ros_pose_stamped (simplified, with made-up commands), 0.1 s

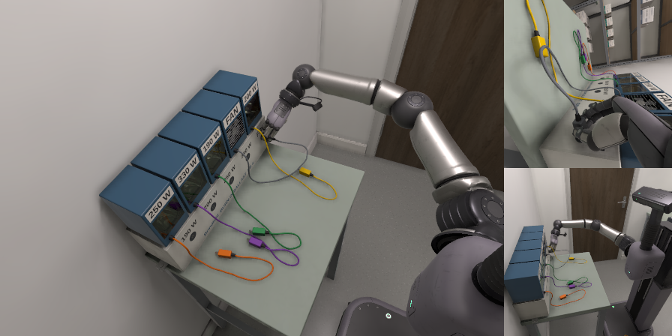R 593 -283 926, 48 15 -86, -6 99 14, 10, tips 17 29 104, 21 53 106, 5 52 105, -9 36 47. Base. Camera 248 286 1579, 39 -51 -77, -87 -47 -13
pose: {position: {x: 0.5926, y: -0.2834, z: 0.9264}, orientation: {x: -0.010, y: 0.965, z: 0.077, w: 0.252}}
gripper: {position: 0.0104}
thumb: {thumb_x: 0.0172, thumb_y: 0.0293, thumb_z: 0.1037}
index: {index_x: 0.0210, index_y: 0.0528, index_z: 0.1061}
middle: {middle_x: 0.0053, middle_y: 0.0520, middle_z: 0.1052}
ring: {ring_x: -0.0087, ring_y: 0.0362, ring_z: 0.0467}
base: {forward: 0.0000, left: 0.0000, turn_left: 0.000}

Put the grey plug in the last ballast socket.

pose: {position: {x: 0.5924, y: -0.2834, z: 0.9268}, orientation: {x: 0.000, y: 0.964, z: 0.073, w: 0.256}}
gripper: {position: 0.0040}
thumb: {thumb_x: 0.0172, thumb_y: 0.0283, thumb_z: 0.1037}
index: {index_x: 0.0210, index_y: 0.0538, index_z: 0.1061}
middle: {middle_x: 0.0052, middle_y: 0.0530, middle_z: 0.1052}
ring: {ring_x: -0.0090, ring_y: 0.0354, ring_z: 0.0474}
base: {forward: 0.0002, left: -0.0001, turn_left: 0.000}
